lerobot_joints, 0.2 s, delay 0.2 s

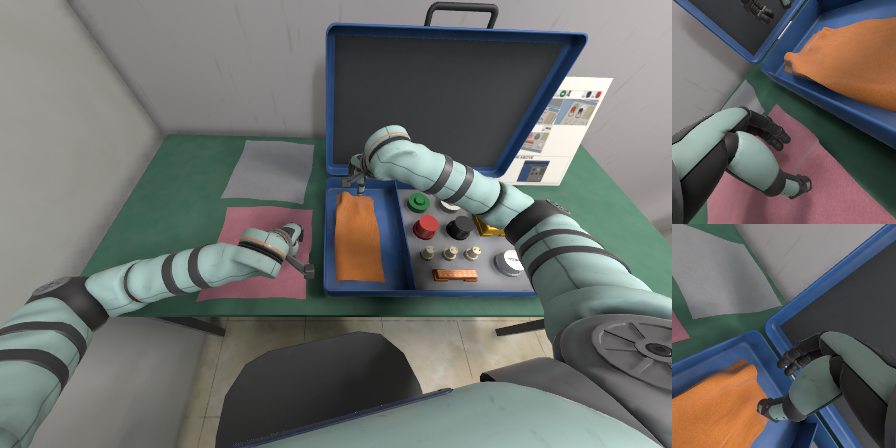R joints 52 48 -41 115 69 -106 91, 524 -160 890, 0 0 -100, 100 5 0, 41, tips 13 13 105, 18 66 105, 4 66 105. L joints 54 34 -66 123 53 -104 101, 409 17 814, 1 0 -100, -94 34 -1, 44, tips 13 -11 105, 18 -68 105, 4 -68 106. Torso joints 216. Base. Head -12 49. Camera 150 -16 1324, 52 -13 -85, -20 -98 3
{"right_j1.pos": 52.1, "right_j2.pos": 48.0, "right_j3.pos": -40.6, "right_j4.pos": 115.4, "right_j5.pos": 68.7, "right_j6.pos": -105.7, "right_j7.pos": 91.0, "right_grip.pos": 51, "right_thumb_x.pos": 12.8, "right_thumb_y.pos": 12.5, "right_thumb_z.pos": 104.5, "right_index_x.pos": 17.7, "right_index_y.pos": 66.2, "right_index_z.pos": 105.4, "right_middle_x.pos": 3.5, "right_middle_y.pos": 66.2, "right_middle_z.pos": 105.4, "left_j1.pos": 54.2, "left_j2.pos": 34.5, "left_j3.pos": -65.9, "left_j4.pos": 122.9, "left_j5.pos": 52.7, "left_j6.pos": -104.1, "left_j7.pos": 101.5, "left_grip.pos": 55, "left_thumb_x.pos": 12.8, "left_thumb_y.pos": -11.3, "left_thumb_z.pos": 104.9, "left_index_x.pos": 17.6, "left_index_y.pos": -68.1, "left_index_z.pos": 105.5, "left_middle_x.pos": 3.6, "left_middle_y.pos": -68.1, "left_middle_z.pos": 105.5, "t1.pos": 215.8, "forward.pos": 0.0, "left.pos": 0.0, "turn_left.pos": 0.0, "pan.pos": -11.6, "tilt.pos": 48.8}

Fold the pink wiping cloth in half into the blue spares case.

{"right_j1.pos": 54.8, "right_j2.pos": 43.3, "right_j3.pos": -42.6, "right_j4.pos": 111.4, "right_j5.pos": 67.5, "right_j6.pos": -97.6, "right_j7.pos": 76.9, "right_grip.pos": 51, "right_thumb_x.pos": 12.7, "right_thumb_y.pos": 12.8, "right_thumb_z.pos": 104.5, "right_index_x.pos": 17.7, "right_index_y.pos": 66.4, "right_index_z.pos": 105.4, "right_middle_x.pos": 3.5, "right_middle_y.pos": 66.5, "right_middle_z.pos": 105.4, "left_j1.pos": 55.4, "left_j2.pos": 43.6, "left_j3.pos": -65.8, "left_j4.pos": 128.0, "left_j5.pos": 54.8, "left_j6.pos": -89.5, "left_j7.pos": 84.2, "left_grip.pos": 48, "left_thumb_x.pos": 12.9, "left_thumb_y.pos": -12.7, "left_thumb_z.pos": 105.0, "left_index_x.pos": 17.6, "left_index_y.pos": -65.2, "left_index_z.pos": 105.4, "left_middle_x.pos": 3.6, "left_middle_y.pos": -65.8, "left_middle_z.pos": 105.5, "t1.pos": 216.0, "forward.pos": 0.0, "left.pos": -0.1, "turn_left.pos": 0.0, "pan.pos": -11.6, "tilt.pos": 48.7}
